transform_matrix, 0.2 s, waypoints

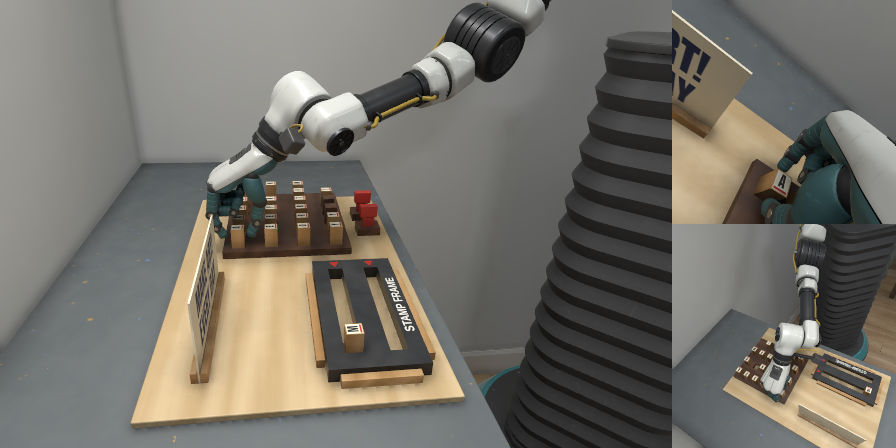R 550 -530 48, 0 0 -100, 71 -70 0, 16, tips 15 25 124, 15 69 125, 7 43 74, -10 40 66, -22 39 60. Base. Camera 968 -14 387, -71 -54 -45, -62 79 3
matrix: 0.700 0.714 -0.001 0.550 0.714 -0.700 -0.002 -0.530 -0.002 0.000 -1.000 0.048; gripper: 0.016; thumb: 0.015 0.025 0.124; index: 0.015 0.069 0.125; middle: 0.007 0.043 0.074; ring: -0.010 0.040 0.066; little: -0.022 0.039 0.060
base: 0.000 0.000 0.000

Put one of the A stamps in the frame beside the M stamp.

matrix: 0.701 0.713 0.000 0.550 0.713 -0.701 -0.003 -0.530 -0.003 0.002 -1.000 0.048; gripper: 0.008; thumb: 0.015 0.030 0.124; index: 0.015 0.064 0.125; ring: -0.010 0.041 0.066; little: -0.021 0.039 0.060
base: 0.000 0.000 0.001
